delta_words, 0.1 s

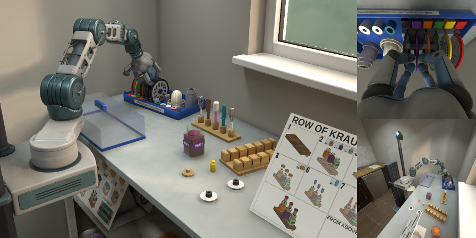R -133 584 1844, 34 87 37, -10 -35 93, 17, tips 0 -18 157, 18 0 157, 0 19 157, -18 0 158. Base. Camera 701, 0 39 92, 100 1 0

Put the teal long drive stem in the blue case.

R up 15 open 4t500498501i502500500m500502500r498500500 B500500500
